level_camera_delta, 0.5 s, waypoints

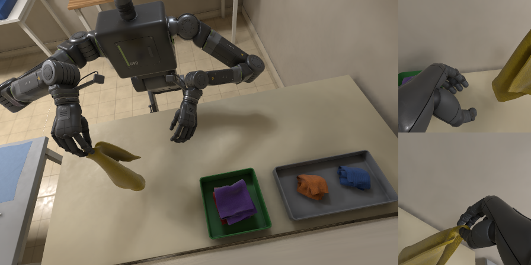R -382 503 250, 6 93 -37, 16 -37 -91, 0, tips 13 45 122, 23 57 126, 4 60 127, -13 50 122, -27 52 109. L -168 658 376, -61 73 -32, -25 21 95, 44, tips 15 -17 124, 21 -76 125, 4 -76 125, -12 -76 122, -27 -79 109. Base. Camera 910, -9 87 49, 99 10 0

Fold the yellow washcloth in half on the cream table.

R500500500t505524488i497482492m500487494r500500500l500500500 L500500500500500500499t500500500i500500500m500500500r500500500l500500500 B500500500
